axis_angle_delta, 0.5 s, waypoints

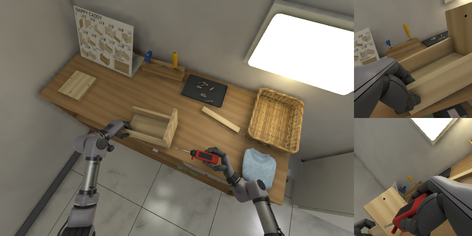R 353 -145 861, 31 95 -7, 93 -29 22, 35, tips 21 19 124, 23 70 126, 5 68 126, -13 67 121, -31 62 109. L 484 252 837, 7 -32 -94, -94 31 -17, 8, tips 16 -34 123, 21 -58 126, 5 -57 125, -12 -57 121, -29 -53 109. Base. Head 0 66. Camera 219 -1 1608, 41 0 -91, 0 -100 0

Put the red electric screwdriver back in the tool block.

right position: -0.2 -0.5 0.1; rotation: 0.53 0.73 0.42 1.0; gripper: 2.0; thumb: -0.1 4.8 -2.1; index: -0.2 -3.0 -1.2; middle: 0.0 -1.6 -0.7; ring: 0.1 -0.7 -0.1; little: 0.0 0.1 0.0
left position: 0.0 0.2 0.0; rotation: 0.61 -0.34 0.72 0.3; gripper: 0.0; thumb: 0.5 -3.9 -2.1; index: -0.3 3.0 -1.7; middle: 0.0 1.7 -1.0; ring: 0.1 0.8 -0.4; little: 0.0 0.0 0.0
base: 0.0 0.0 0.0
